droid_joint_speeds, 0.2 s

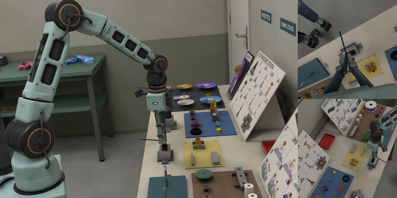R joints -31 24 -13 107 7 50 47, 465 160 79, 0 0 -100, 53 85 0, 3. Torso joints 273. Base. Camera 131 -1048 646, 23 92 -31, 96 -27 -10

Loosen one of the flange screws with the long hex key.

[0.39, -0.02, 0.46, 0.00, -0.23, 0.00, -1.94, 1.00, 0.000, 0.000, 0.000, 0.00]
